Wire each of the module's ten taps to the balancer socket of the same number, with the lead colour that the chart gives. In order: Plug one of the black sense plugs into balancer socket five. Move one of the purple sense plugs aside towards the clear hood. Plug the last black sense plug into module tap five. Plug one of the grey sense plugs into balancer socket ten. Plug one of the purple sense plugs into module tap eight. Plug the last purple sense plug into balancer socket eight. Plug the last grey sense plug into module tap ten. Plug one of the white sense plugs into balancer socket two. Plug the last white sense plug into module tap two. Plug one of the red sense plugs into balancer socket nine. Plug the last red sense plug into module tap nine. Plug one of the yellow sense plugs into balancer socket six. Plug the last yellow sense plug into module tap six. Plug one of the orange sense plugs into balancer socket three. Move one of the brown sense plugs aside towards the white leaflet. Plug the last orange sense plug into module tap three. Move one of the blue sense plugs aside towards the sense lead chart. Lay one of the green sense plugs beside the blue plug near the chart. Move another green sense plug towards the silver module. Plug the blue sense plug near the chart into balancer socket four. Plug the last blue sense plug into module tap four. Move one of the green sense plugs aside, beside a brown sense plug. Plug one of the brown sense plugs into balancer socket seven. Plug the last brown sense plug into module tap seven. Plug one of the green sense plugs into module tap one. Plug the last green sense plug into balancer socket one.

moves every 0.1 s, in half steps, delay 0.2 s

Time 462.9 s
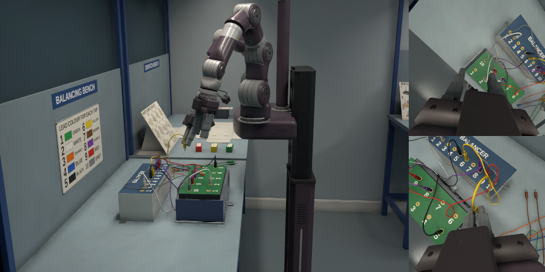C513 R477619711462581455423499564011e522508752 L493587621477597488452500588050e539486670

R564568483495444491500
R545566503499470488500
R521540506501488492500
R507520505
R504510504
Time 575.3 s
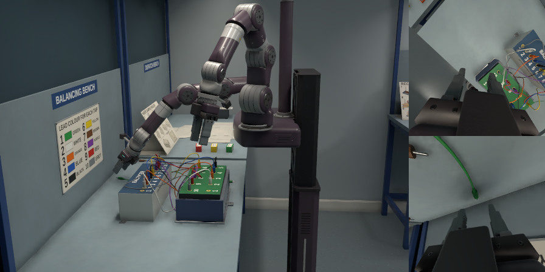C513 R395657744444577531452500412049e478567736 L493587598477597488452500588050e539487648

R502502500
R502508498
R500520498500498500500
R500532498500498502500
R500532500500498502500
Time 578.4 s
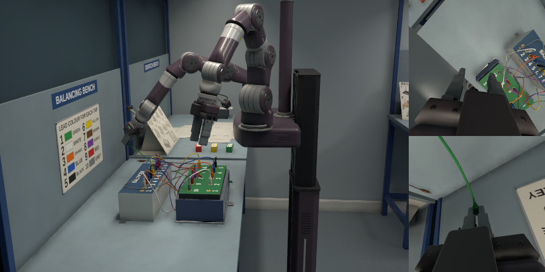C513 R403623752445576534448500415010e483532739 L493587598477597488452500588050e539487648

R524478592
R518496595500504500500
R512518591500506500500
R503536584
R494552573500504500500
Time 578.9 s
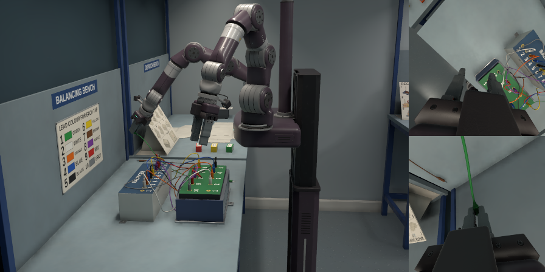C513 R409617773446576535445499417010e487522751 L493587598477597488452500588050e539487648

R489562566502504500500
R484570558502504502500
R481574552500504502500
R483578544500504502500
R482582536500504502500
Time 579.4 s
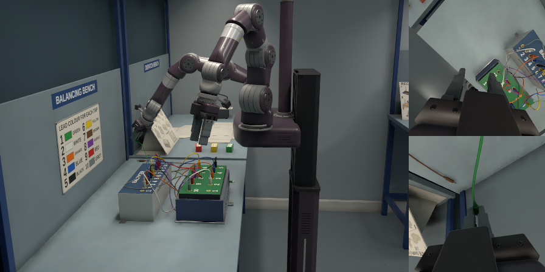C513 R406633791448577538441500419010e483535762 L493587598477597488452500588050e539487648

R483584530500504502500
R482586524500504502500
R486582518
R489574513500502502500
R495554507500502502500
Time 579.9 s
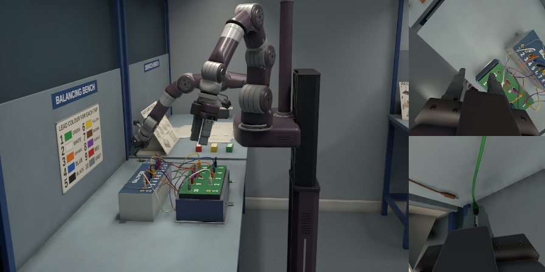C513 R401655800450577540438500421010e479558767 L493587598477597488452500588050e539487648

R498534502500502502512
R500514498
hold
R500490500
R500480500500500500528
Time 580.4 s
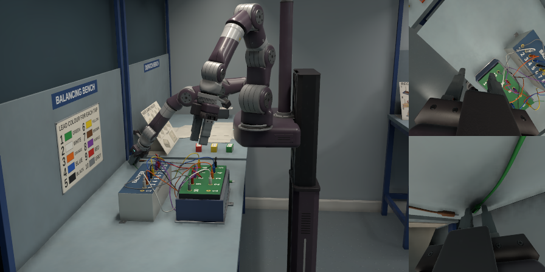C513 R400666801450577540437500422022e479574768 L493587598477597488452500588050e539487648

R500460500
R502448500
R504452500
R504466500
R504482500
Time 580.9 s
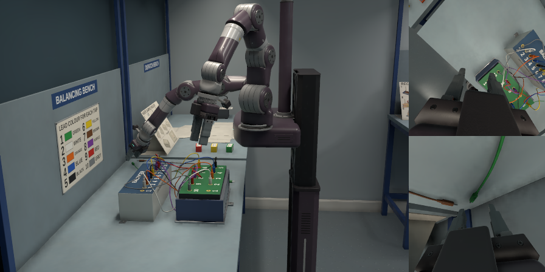C513 R400658801450576540437499422050e479567768 L493587598477597488452500588050e539487648

hold
hold
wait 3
R504498500
hold
hold
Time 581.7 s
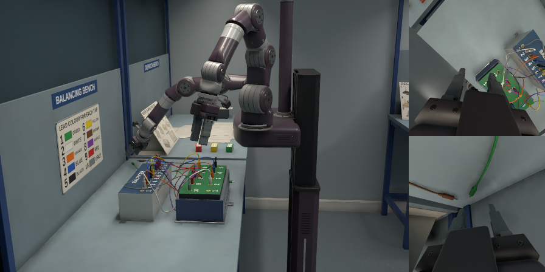C513 R400655801450577540437500422050e478563768 L493587598477597488452500588050e539487648

hold
R504498496498502502500
R507498491494508505500
R514498484485524508500
R523500475473540509500
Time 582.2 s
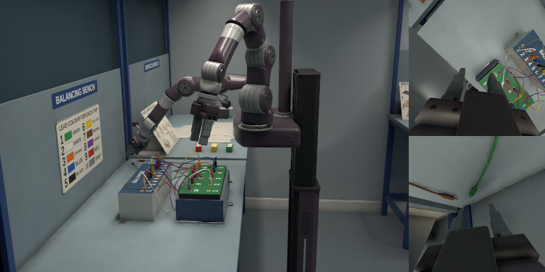C513 R400655801450577540437499423050e478562768 L493587598477597488452500588050e539487648

R531500467459560514500
R534502460450578518500
R536504458446588518500
R536506460445590516500
R534504462447590516500
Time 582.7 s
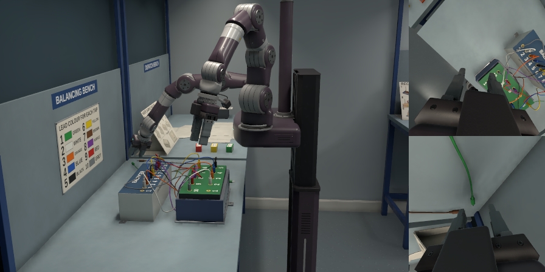C513 R405655794458582537413474459050e478558765 L493587598477597488452500588050e539487648

R532502460447590514500
R532504458449592512500
R528502459449594510500
R528502459451594507500
R526502457450594505500
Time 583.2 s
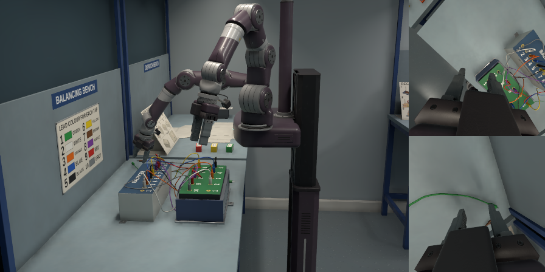C513 R413657784471593524421463548050e478554763 L493587598477597488452500588050e539487648

R523500455450594503500
R519498456450594501500
R520496458449594497500
R518496458449594495500
R514492458449594493500
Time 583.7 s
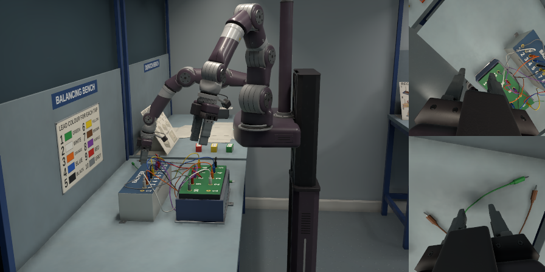C513 R418657774478597505482491598050e479550764 L493587598477597488452500588050e539487648

R512492459449592493500
R510490459449592493500
R508490459449592491500
R508488461447592490500e501488512 Le500502500
R508488463445590490500
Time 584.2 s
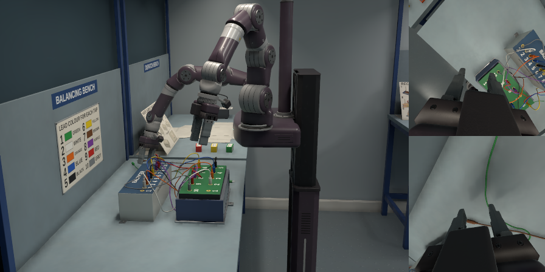C513 R422656762475594478566533567050e480548767 L493587598477597488452500588050e539487648

R508488465443590490500
R508488465441588490500
R512488464438586489500
R514490464436582489500
R516494462438576489500
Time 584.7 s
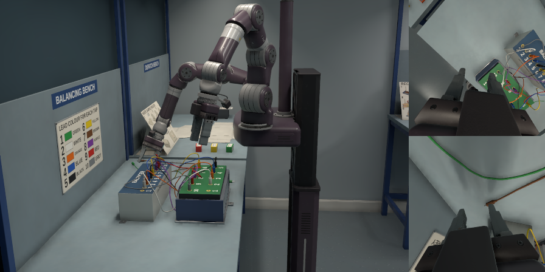C513 R424653752458582460591537480050e481545768 L493587598477597488452500588050e539487648

R518504464443566490500
R514516476461542494500
R509526489482518498500
R506520497494506499500
R502506500498502500500
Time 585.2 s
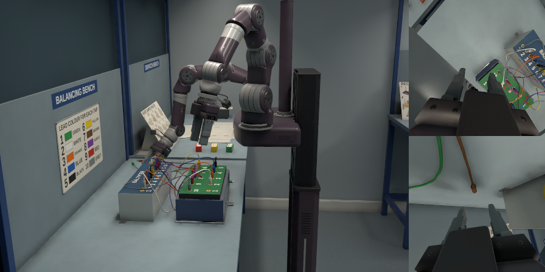C513 R428654743439565455561503421050e481550766 L493587598477597488452500588050e539487648

hold
hold
R502506502500498500473
R500516504
R500530504500498500500
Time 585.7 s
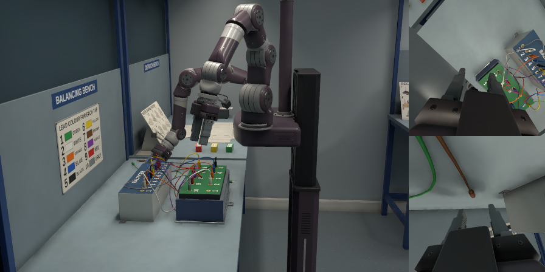C513 R428657742438564455559500419049e481553766 L493587598477597488452500588050e539487648

R500538504
R502536504
R502526502
R504514502
R502508500
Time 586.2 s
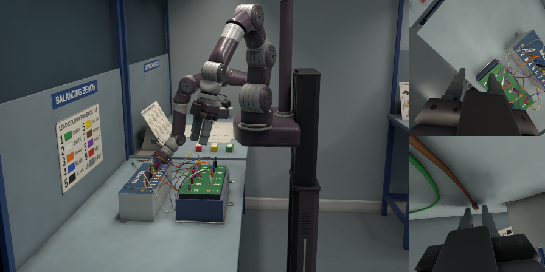C513 R427665743439564454560500420023e481560767 L493587598477597488452500588050e539487648

R502504500
hold
R502504500500500498477
hold
hold
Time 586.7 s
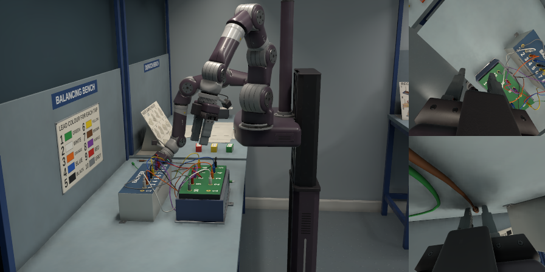C513 R428666743438564454560500420023e481563767 L493587598477597488452500588050e539487648

hold
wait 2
R504498498
R506488495500496500500
R509462487504486500500
R516436476510472501500
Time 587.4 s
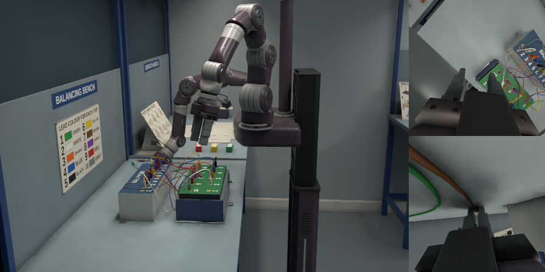C513 R428666743439564454560500420010e481562767 L493587598477597488452500588050e539487648

R530418463519448504500
R543414453527426507500
R550420456534414512500
R552426464538410516500
R552434476538410518500
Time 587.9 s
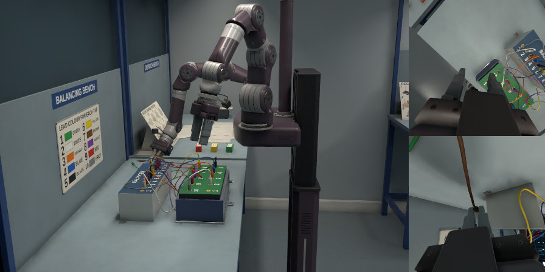C513 R434649735457571444587514452010e482545765 L493587598477597488452500588050e539487648

R549438487540410520500
R544442495543410524500
R539446504543412526500
R531448511543412526500
R526450513543410528500
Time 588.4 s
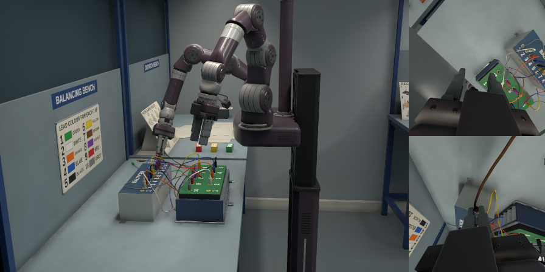C513 R446633731485586451587535534010e487525758 L493587598477597488452500588050e539487648

R516452514543410528500
R509456513543412528500
R503458508543412530500
R498460500541410530500
R489464489539410530500
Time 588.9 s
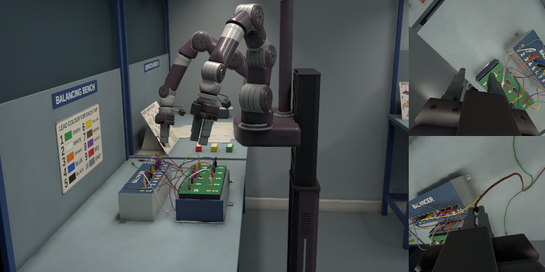C513 R450621734490597478525524594010e496510750 L493587598477597488452500588050e539487648

R481468474534414535500
R468476449523432542500
R458484428507450548500
R454490408497462551500
R452496389492468555500
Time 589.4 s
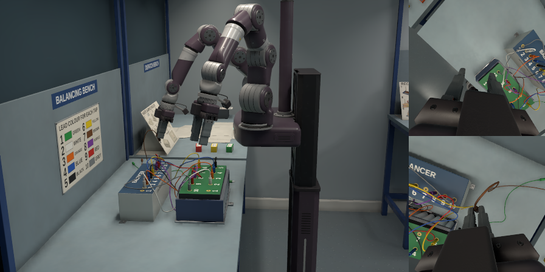C513 R445614726468594493455492589010e503504741 L493587598477597488452500588050e539487648

R463498381487486550500
R484498393481514532500
R504498411477538515500
R516498424476548505500
R527506431476552503500
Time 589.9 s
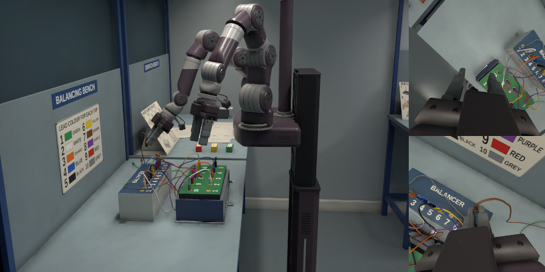C513 R436613699437576482453482586010e503509727 L492587598477597487452500588050e539487648

R533520434478554500500
R537542448481554496500
R533570474489550491500
R526576495495538490500
R515554504497520492500
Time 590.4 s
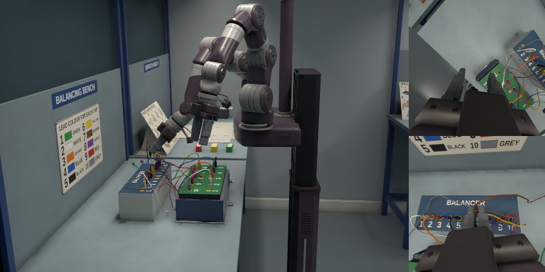C513 R443620682433574499498499600010e508516708 L493587598477597487452500588050e539487648

R506526503
R502512504
R502504502500500500500
hold
hold
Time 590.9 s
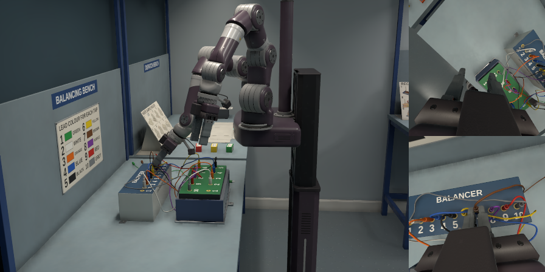C513 R445630683437577507511500599010e506525702 L493587598477597488452500588050e539487648

R500500502
hold
R498494502
R494482503
R490468503
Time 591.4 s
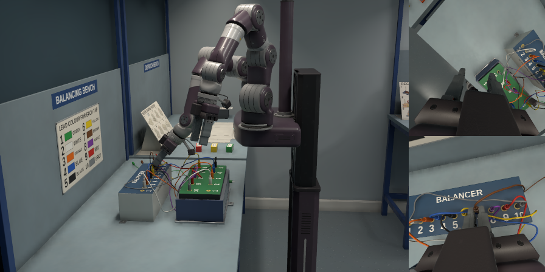C513 R445631683437577507511500599010e506525702 L493587598477597488452500588050e539487648

R486450503
R488440503
R494438503
R508450503
R526468499
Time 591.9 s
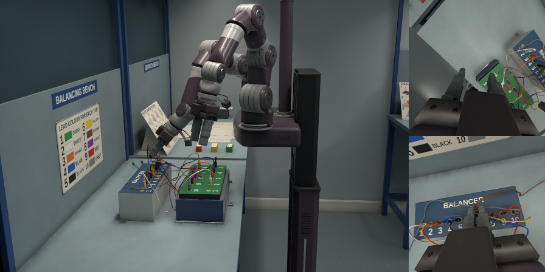C513 R442620683437577507511500599010e507519705 L493587598477597488452500588050e539487648

R536490498
R536514498
R526534499
R514552500
R502558502
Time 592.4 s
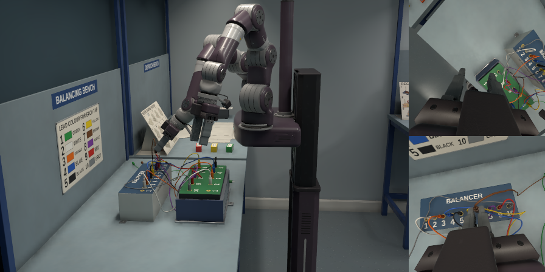C513 R449617682437577507511500599010e512514706 L493587598477597488452500588050e539487648

R494554503500500500500
R488540503
R482524504
R483510506
hold
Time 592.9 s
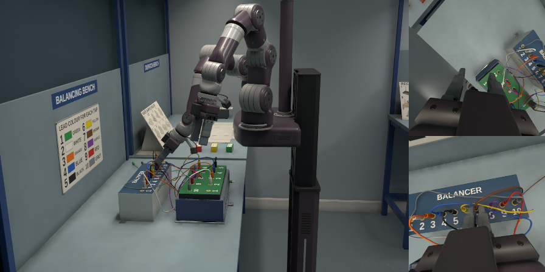C513 R447629682437577508512499599010e508524702 L493587598477597488452500588050e539487648

R498498502
hold
hold
R504504502
R506508501500500498500
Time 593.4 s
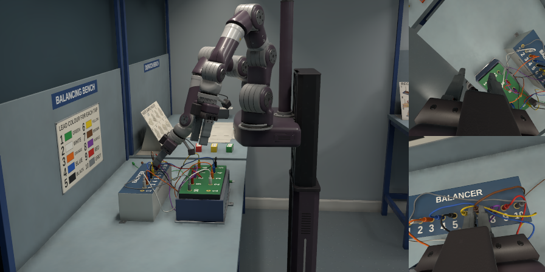C513 R446630683437577507511500599010e506525702 L493587598477597488452500588050e539487648

R506510501500500496500
R504510502
R502508504498500498500
R500506504
R498504502
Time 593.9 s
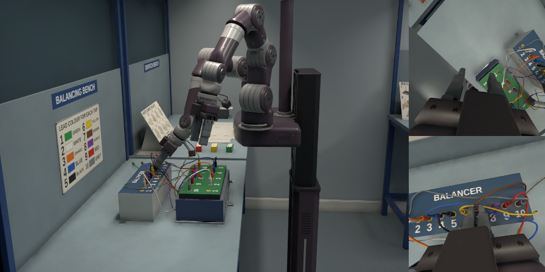C513 R446633682438578507511500599010e506527701 L493587598477597488452500588050e539487648

R498504502
R498506502
R500510502
R502508502
hold
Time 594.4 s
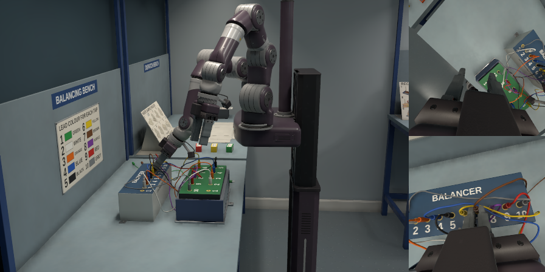C513 R446634683438579507512500599010e505528702 L493587598477597488452500588050e539487648

hold
R502508502
R502514502
R502518502
R502520502
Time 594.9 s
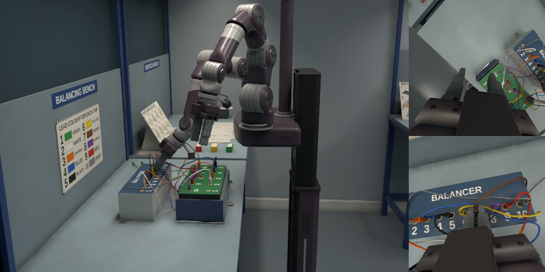C513 R446635683438578507512500599010e505529701 L493587598477597488452500588050e539487648

R502524502
R502526502
hold
R502518502
hold
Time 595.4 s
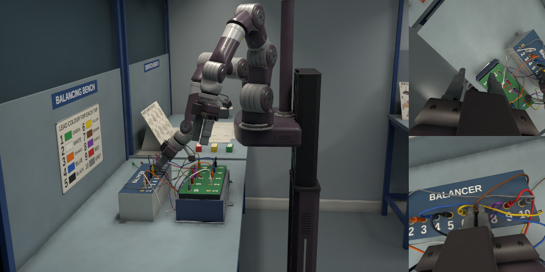C513 R446637683437577507512500599010e504531700 L493587598477597488452500588050e539487648

hold
R502508502
R504500502
R504496502
R504494502
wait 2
